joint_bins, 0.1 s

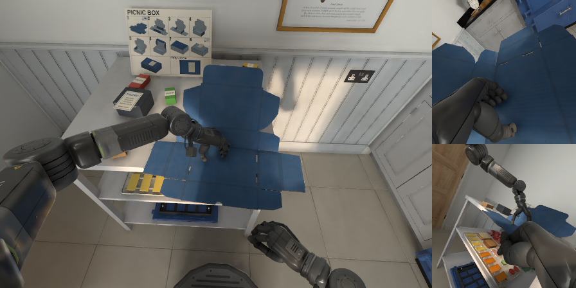R joints -40 15 -1 120 90 -42 -78, 222 -100 849, 30 55 -78, 62 51 59, 0, tips 36 76 99, 20 50 125, 4 54 126, -13 55 121, -28 57 109. L joints 61 28 -81 79 81 -46 -25, 492 31 877, 0 -1 -100, -34 94 -1, 49, tips 15 -14 124, 22 -78 125, 4 -78 125, -13 -80 122, -27 -82 109. Torso joints 389. Base. Head 3 51. Camera 64 4 1475, 63 3 -78, 5 -100 0

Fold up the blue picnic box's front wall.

126 129 121 124 138 135 107 0 128 128 128 128 128 128 128 128 128 128 128 128 128 128 128 128 128 128 128 128 128 128 133 128 128 128 128 128 128 128 128 128 128 128 128 128 128 128 128 128 128 128 128 128
